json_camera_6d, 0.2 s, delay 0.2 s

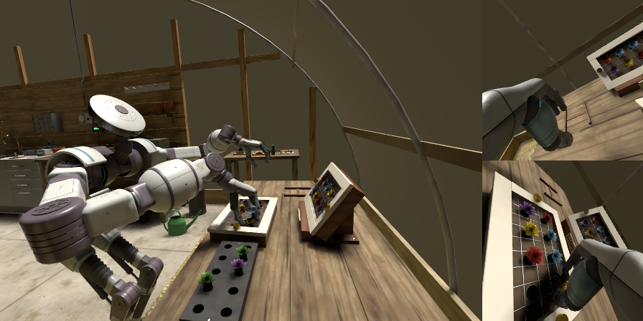R 31 223 861, 23 97 -12, 87 -15 48, 28, tips 21 25 153, 22 92 154, 9 54 86. L 111 11 1288, 40 91 15, -92 38 11, 50, tips 21 -23 154, 33 -93 154, 9 -93 154. Base. Camera 445, -6 -98 -18
{"right": {"position": [0.031, 0.223, 0.861], "rotation": [-0.442, 0.216, 0.870, 0.867, -0.146, 0.477], "gripper": 0.028, "thumb": [0.021, 0.025, 0.153], "index": [0.022, 0.092, 0.154], "middle": [0.009, 0.054, 0.086]}, "left": {"position": [0.111, 0.011, 1.288], "rotation": [-0.044, 0.178, -0.983, -0.917, 0.384, 0.110], "gripper": 0.050, "thumb": [0.021, -0.023, 0.154], "index": [0.033, -0.093, 0.154], "middle": [0.009, -0.093, 0.154]}, "base": [0.000, 0.000, 0.000]}

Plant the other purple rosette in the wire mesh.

{"right": {"position": [0.030, 0.207, 0.858], "rotation": [-0.442, 0.216, 0.870, 0.867, -0.147, 0.477], "gripper": 0.030, "thumb": [0.021, 0.024, 0.153], "index": [0.022, 0.092, 0.154], "middle": [0.009, 0.054, 0.092]}, "left": {"position": [0.111, 0.011, 1.288], "rotation": [-0.044, 0.178, -0.983, -0.917, 0.384, 0.110], "gripper": 0.050, "thumb": [0.021, -0.023, 0.154], "index": [0.033, -0.093, 0.154], "middle": [0.009, -0.094, 0.154]}, "base": [0.000, 0.000, 0.000]}
